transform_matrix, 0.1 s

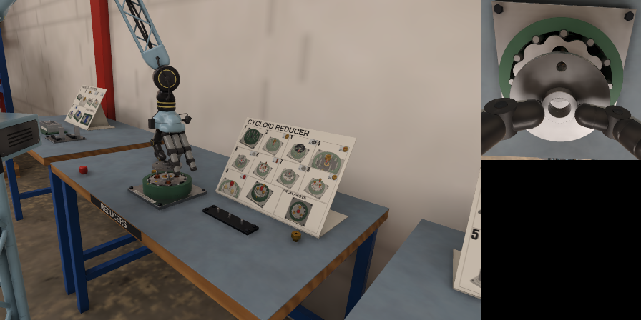R 417 -384 118, 0 0 -100, -73 -68 0, 27, tips 0 -27 159, 30 105 172, 0 23 161, -30 98 175. Camera -582 -553 432, 95 -8 -29, -7 -100 5
matrix: 0.684 -0.730 -0.002 0.417 -0.730 -0.684 0.003 -0.384 -0.003 -0.001 -1.000 0.118; gripper: 0.027; thumb: 0.000 -0.027 0.159; index: 0.030 0.105 0.172; middle: 0.000 0.023 0.161; ring: -0.030 0.098 0.175

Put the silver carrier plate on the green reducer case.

matrix: 0.684 -0.730 0.003 0.415 -0.730 -0.684 0.014 -0.384 -0.009 -0.012 -1.000 0.108; gripper: 0.012; thumb: 0.000 -0.009 0.148; index: 0.030 0.108 0.170; middle: 0.000 -0.005 0.143
